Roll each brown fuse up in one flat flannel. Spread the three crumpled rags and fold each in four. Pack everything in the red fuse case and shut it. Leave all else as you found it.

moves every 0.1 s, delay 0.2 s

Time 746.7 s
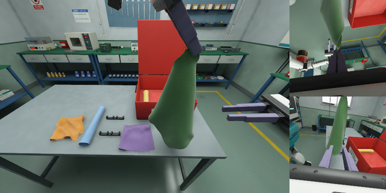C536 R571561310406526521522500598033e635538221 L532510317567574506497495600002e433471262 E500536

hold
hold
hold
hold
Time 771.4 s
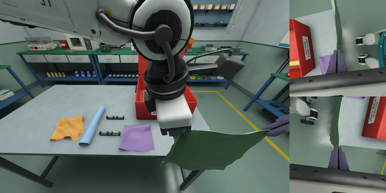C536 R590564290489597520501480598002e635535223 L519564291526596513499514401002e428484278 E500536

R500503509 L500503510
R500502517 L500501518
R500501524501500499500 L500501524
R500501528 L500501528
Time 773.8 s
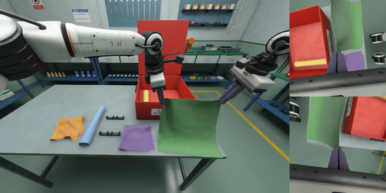C536 R591573340490597521501479598002e624525259 L520572341526596513499513401002e439505293 E500536

L500500501
hold
L500500500
hold
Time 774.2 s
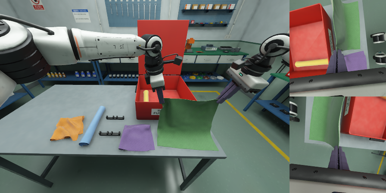C536 R591574342490597521501479598002e624526260 L519574343526596513499514401002e439506293 E500536

hold
hold
hold
hold
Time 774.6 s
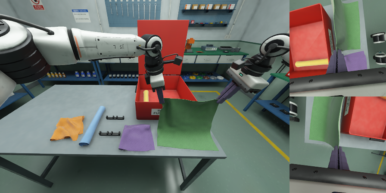C536 R591574342490597521501479598002e624526260 L519574343526596513499514401002e439506293 E500536

hold
hold
hold
R500506500 L500506502500501502500
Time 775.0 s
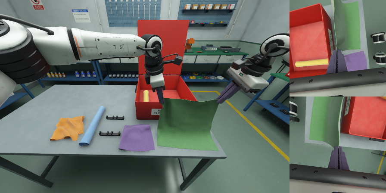C536 R591574342490597521501479598002e624526260 L519574343526596513499514401002e439506293 E500536

R500512501e501499498 L500512503501501504500
R500517502e501501499 L500517505501500505500
R500517502 L499518505500500506500
R500519502 L499519505500501506500
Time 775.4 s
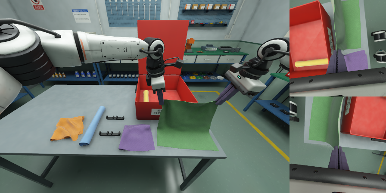C536 R591579342490597521501479598002e624526259 L519579344521597514498514401002e443508293 E500536

R501520502 L499520505501501505500
R500520501 L500519504501501504500
R499519501 L500518502501500503500
R500517499501500500500 L499518499502500502500
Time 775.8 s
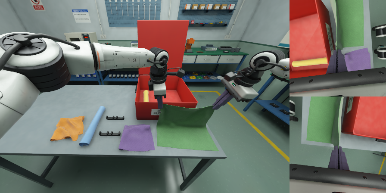C536 R591587343490597521501479598002e625529259 L519587346514598514496514401002e449512294 E500536

R500517497503501501500 L498517498503501500500
R500516496505502501500 L498516496505501500500
R499516494506503501500 L499516494506501500500
R500515492506503501500 L499515492506501500500
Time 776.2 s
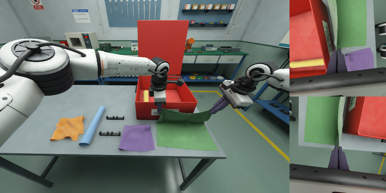C536 R591595342490596525503475597002e627532256 L519595345512598518495519402002e448514295 E500536

R500514491506502501500 L498514491505501500500
R499512490505501500500 L499512491505501500500
R499511488505500500500 L500510490505500500500
R500510485505500500500 L500509489504499501500e504490495
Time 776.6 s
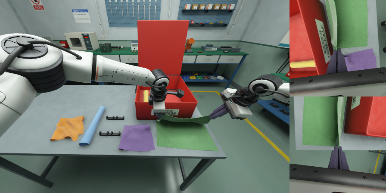C536 R590601338490594534506467594002e630535248 L518601342513596526493527404002e445511295 E500536

R501509482504500500500 L500509487504500501500
R500508481504500501500 L500508486504500501500
R499508481504500501500 L500508486504500501500
R500509481503500500500 L500509486503500501500
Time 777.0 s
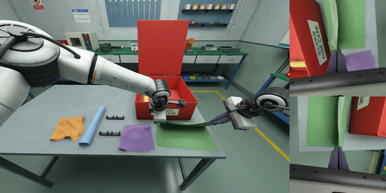C536 R590605331490591541507460591002e633537238 L518605336512594532494533406002e447507293 E500536

R500510482503499500500 L500510486503500500500
R500512484503499500500 L500512486503500500500
R500514484502500500500 L500513485503500500500e505502500
R500515484502500500500 L500515485502500500500e502508503
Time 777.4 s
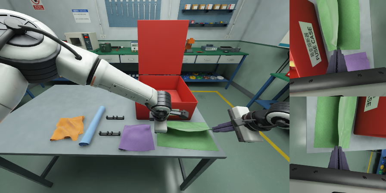C536 R590609323490589545506455589002e635538229 L518610330511592537494538408002e450505291 E500536

R500516484503500500500 L500516484502500500500e503508503
R500516484 L500516484502500500500e504511504
R500515486502500500500 L500515485502500500500e501515506
R500513489 L500513488502500500500e501514505
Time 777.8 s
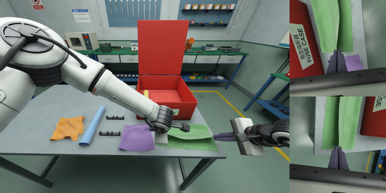C536 R590616316490587548506452588002e635538222 L518616323511591540494541409002e452509293 E500536

R500511491501500500500 L500510491e503508502
R500506494 L500506494e504503500
hold
hold
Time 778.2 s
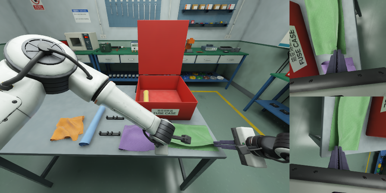C536 R590621312490586550506451587002e635538219 L518621318511590542494543410002e453513294 E500536

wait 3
R500500499500500500511 L500500499500500500511
R500500498500500500523 L500500498500500500523
R500500496 L500500497
R500500496500500500528 L500500496501500500528
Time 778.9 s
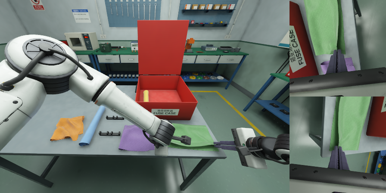C536 R590621312490586549506451587002e635538218 L518621318511590542494542410002e453513294 E500536

R500499495 L500499495
R500497494 L500497494500500500500
R501493491 L499493492
R502489489 L499488490
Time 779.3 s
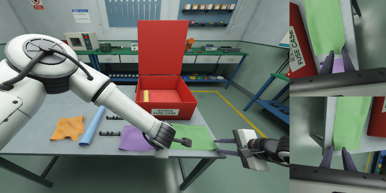C536 R590621310490586549506451587030e635538216 L518621316511590542494543410030e453512293 E500536

R501484488e497500480 L499484489
R501482488e496501479 L498482489
R502482490e497501482 L498482491
R501484493500500500505 L498483494
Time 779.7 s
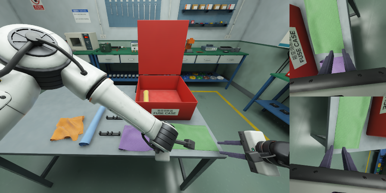C536 R591615305490586550506451587030e634537207 L517615312511590542494543410030e451507292 E500536

R500487497499499499500 L497485497499500500500
R498488501498498498511 L495486500499500499500
R496489505496495497500 L494487501498500498500
R495489507495493496506 L492487501497501497500
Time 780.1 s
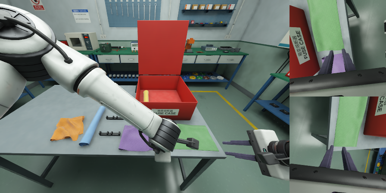C536 R591608302490587549505452587041e633538205 L516608310512590542494542410030e447502290 E500536

R492489509493491495500 L490487502496502496500
R491489510492489494506 L488487502495502495500
R490490511492488494500 L486487503495501495500
R489492511492488494506 L486488503494501494500
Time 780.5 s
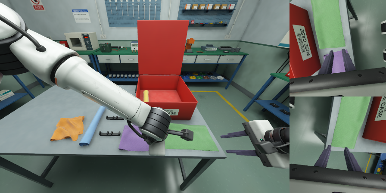C536 R588603305491591540491460591053e635537218 L512602310517591537494538408030e435500290 E500536

R489494510492487494500 L486489503494502495500e466500495
R489496510493487495505 L486491503495503495500e469501494
R489499509495487495500 L486492502496503496500
R489501508497487495504 L486493501497502497500
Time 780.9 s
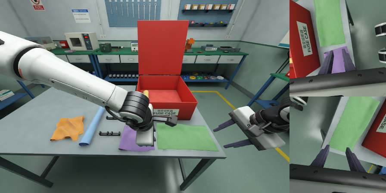C536 R583600310493596526470473591064e634536234 L506596312526592529495531405030e420500288 E500536

R489502508497487496500 L488494500498502498500
R488503509497486496505 L489495500498502499503
R487504509497485496500 L488496500499503500500
R486505509497484496504 L488497500500505501505
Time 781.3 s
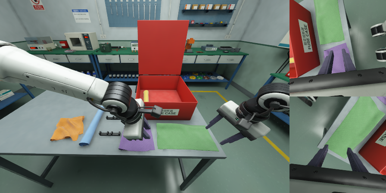C536 R579601314495598519450481585073e631536246 L500593312531592524493527404030e410502286 E500536

R485506509497483497500 L488496500500506501500
R485507509497483497505 L488496500501507501500
R485508508498483497500 L487497500501508501500
R485508508498482497505e487497520 L487497501501508501503
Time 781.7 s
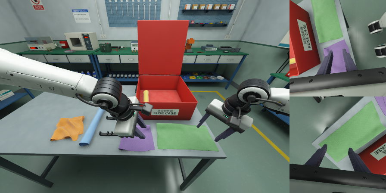C536 R572603318496599513430488570082e627536256 L495592312532592521485527405035e404503283 E500536

R485507509498482497500 L488497500502508502500
R485507509498483497504 L488498500502509502500
R486508508498484498500 L489498500502509501500
R486507508498484498504 L489498500502509501504
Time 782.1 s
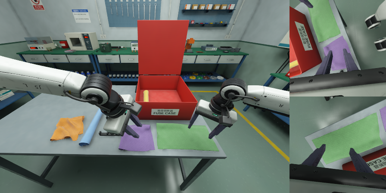C536 R566606322498600509413494549091e621535266 L490590312533592520472529409038e398505280 E500536

R486507507498485498500 L490498500502509502500
R488507506498486499504 L490498500502508502500
R489506506498487499500 L491498501502507501500
R490505505499489499505 L492499500501506501503e492499494
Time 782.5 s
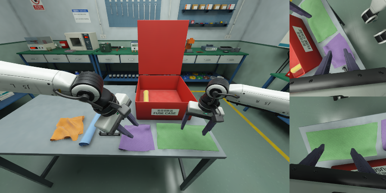C536 R559609325499600504404498527099e615536273 L485589312533593518459531414042e393507278 E500536

R491505504499491499500 L493499500501505501500
R494504504499492500500 L495498500501504501500
R496502502 L497499500501503500500
R499500501500499500500 L499500500500501500500
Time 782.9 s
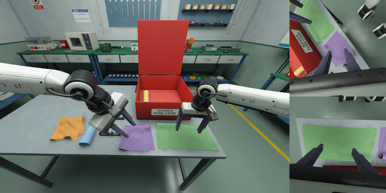C536 R555612327500600502401500511104e611537277 L481588312534593517451533419045e390507276 E500536

hold
hold
R500505501
R500510502500499500500
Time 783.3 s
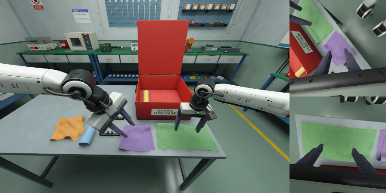C536 R555612328500600502400500508104e611537277 L481588312534593517450533420045e390507276 E500536

R500514503
R500515504499499500500
R500516503
R500516503500499500500
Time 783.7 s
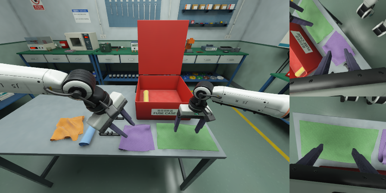C536 R555617329500600501400500507104e610540278 L481588312534593517450533420045e390507276 E500536

R500513502500499500500
R500511501
R500509501
R500507501
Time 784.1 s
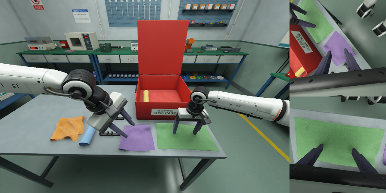C536 R555623330500600500400500506104e609542279 L481588312534593517450533420045e390507276 E500536

R500505500
R500503500
hold
R500502500500500500494
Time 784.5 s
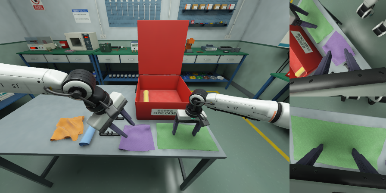C536 R555625330500600500400500506104e608543279 L481588312534593517450533420045e390507276 E500536

hold
hold
hold
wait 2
R501502499499500500495
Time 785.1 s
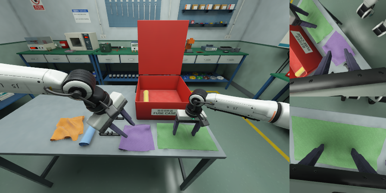C536 R555625330500600500400500506098e608543279 L481588312534593517450533420045e390507276 E500536

hold
hold
R500502499500500500495
hold
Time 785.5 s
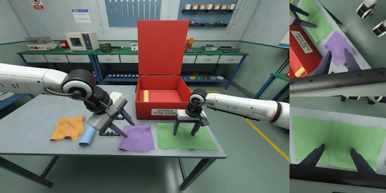C536 R555625330500600500400500506093e608543279 L481588312534593517450533420045e390507276 E500536

hold
R501502499500500500494
hold
hold
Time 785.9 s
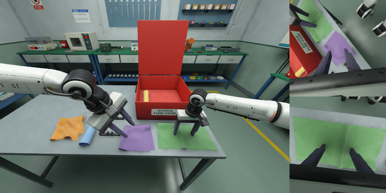C536 R555625330500600500400500506083e608543279 L481588312534593517450533420045e390507276 E500536

R500502499499500500494
hold
hold
R500502499500500500494
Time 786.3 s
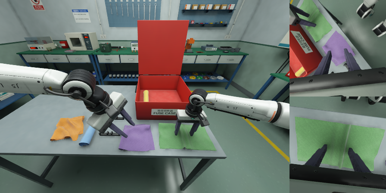C536 R555625330500600500400500506077e608543279 L481588312534593517450533420045e390507276 E500536

hold
hold
R501502500500500500494
hold
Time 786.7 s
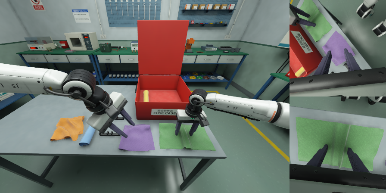C536 R555625330500600500400500505071e608543279 L481588312534593517450533420045e390507276 E500536

R501502499500500500494
hold
hold
R500502499499500500494
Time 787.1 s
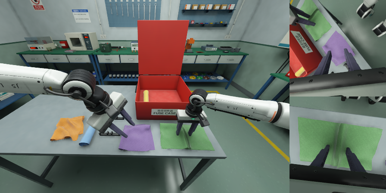C536 R555625330500600501400500505059e608543279 L481588312534593517450533420045e390507276 E500536

hold
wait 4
R500502499500500500495
hold
hold
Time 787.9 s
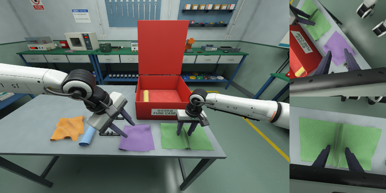C536 R555625330500600500400500505054e608543279 L481588312534593517450533420045e390507276 E500536

hold
hold
hold
R501502499500500500494
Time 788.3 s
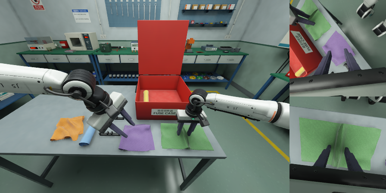C536 R555625330500600500400500505049e608543279 L481588312534593517450533420045e390507276 E500536

hold
hold
hold
R501502500499500500495
hold
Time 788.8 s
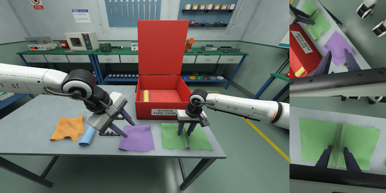C536 R555625330500600501400500505043e608543279 L481588312534593517450533420045e390507276 E500536

R500502499
hold
R500502499500500500494
hold
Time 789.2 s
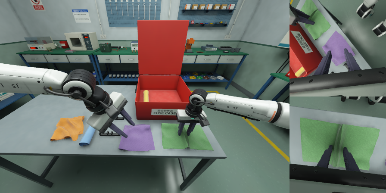C536 R555625330500600500400500505039e608543279 L481588312534593517450533420045e390507276 E500536

hold
hold
R501502500500500500496
hold
hold
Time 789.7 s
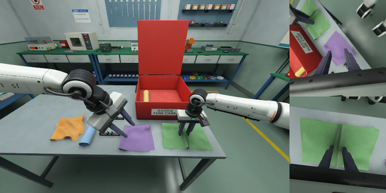C536 R555625330500600500400500505030e608543279 L481588312534593517450533420045e390507276 E500536

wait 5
R500502499499501500493
hold
R501502500500500500500
hold
R500502499500500500494
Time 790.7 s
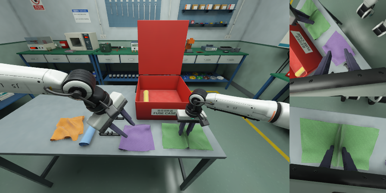C536 R555625330500600500400500506023e608543279 L481588312534593517450533420045e390507276 E500536

hold
hold
hold
R501502499500500500493
hold
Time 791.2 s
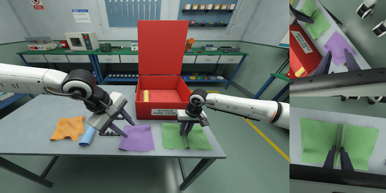C536 R555625330500600500400500506018e608543279 L481588312534593517450533420045e390507276 E500536

hold
hold
R501502500499500500494
R501502499499500500494
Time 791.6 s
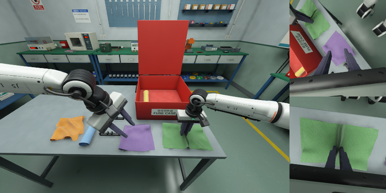C536 R555625330500600501400500505012e608543279 L481588312534593517450533420045e390507276 E500536

hold
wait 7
R501500500
R501498500
R500496500
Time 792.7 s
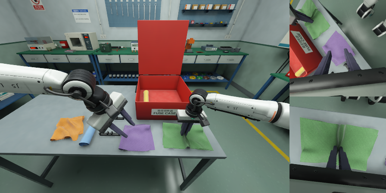C536 R555625330500600500400500505008e608543279 L481588312534593517450533420045e390507276 E500536

R500496500
hold
R500499500
hold
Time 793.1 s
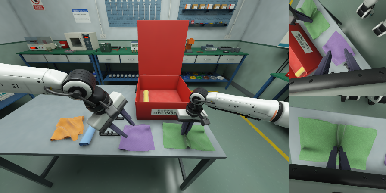C536 R555624330500600500400500505008e608543279 L481588312534593517450533420045e390507276 E500536

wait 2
R500496499
R500491499
R500487499
R500485499
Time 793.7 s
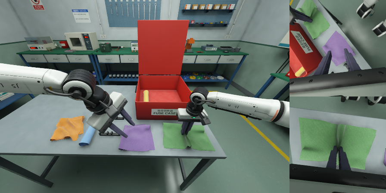C536 R555622330500600500400500505008e609542279 L481588312534593517450533420045e390507276 E500536

R500484499
R500485499
R500486499
R500486499
